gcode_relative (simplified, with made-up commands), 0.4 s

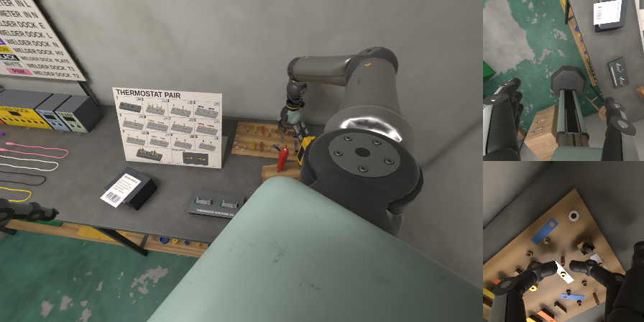R 343 -726 26, -3 0 -100, -100 4 3, 16, tips 0 -18 129, 23 102 129, 0 16 131, -23 101 131. L 398 102 403, 0 0 -100, 0 -100 0, 126, tips 0 76 145, 23 -74 147, 0 -74 147, -23 -74 147. Base. Head -52 52. Camera 100 -62 676, 38 -48 -79, -79 -62 0

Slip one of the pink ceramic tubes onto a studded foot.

T1 G91 G1 X-0.1 Y0.0 Z-8.1 A0.0 B0.0 C0.0 S15.7
